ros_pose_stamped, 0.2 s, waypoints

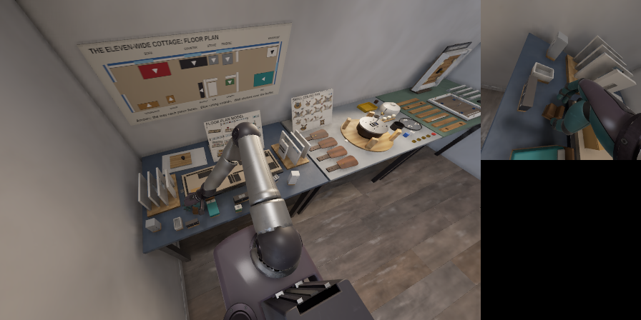R 444 247 41, 0 0 -100, 35 93 0, 41, tips 14 18 125, 24 75 125, 6 75 125, -10 40 66, -21 39 60. Base. Camera 14 127 943, 58 -23 -78, -36 -93 0
pose: {position: {x: 0.4439, y: 0.2471, z: 0.0407}, orientation: {x: -0.180, y: -0.984, z: -0.001, w: 0.003}}
gripper: {position: 0.0415}
thumb: {thumb_x: 0.0145, thumb_y: 0.0182, thumb_z: 0.1245}
index: {index_x: 0.0237, index_y: 0.0747, index_z: 0.1252}
middle: {middle_x: 0.0060, middle_y: 0.0747, middle_z: 0.1249}
ring: {ring_x: -0.0098, ring_y: 0.0402, ring_z: 0.0660}
little: {little_x: -0.0214, little_y: 0.0388, little_z: 0.0596}
base: {forward: 0.0000, left: 0.0000, turn_left: 0.000}

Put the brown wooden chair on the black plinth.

pose: {position: {x: 0.4445, y: 0.2469, z: 0.0159}, orientation: {x: -0.182, y: -0.983, z: -0.002, w: 0.001}}
gripper: {position: 0.0413}
thumb: {thumb_x: 0.0145, thumb_y: 0.0178, thumb_z: 0.1246}
index: {index_x: 0.0237, index_y: 0.0745, index_z: 0.1252}
middle: {middle_x: 0.0060, middle_y: 0.0746, middle_z: 0.1249}
ring: {ring_x: -0.0098, ring_y: 0.0402, ring_z: 0.0661}
little: {little_x: -0.0210, little_y: 0.0391, little_z: 0.0597}
base: {forward: -0.0001, left: 0.0000, turn_left: 0.000}
